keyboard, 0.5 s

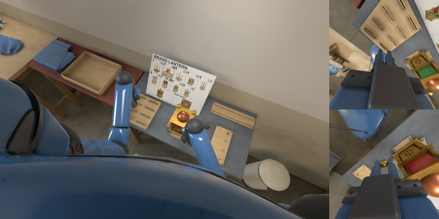R 127 812 214, 1 100 0, -57 0 82, 24. L -180 759 419, 0 100 0, 98 0 17, 13. Base. Camera 948, 0 89 45, 100 0 0

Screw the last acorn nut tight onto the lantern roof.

R> a36 r33 w30 q21 x24
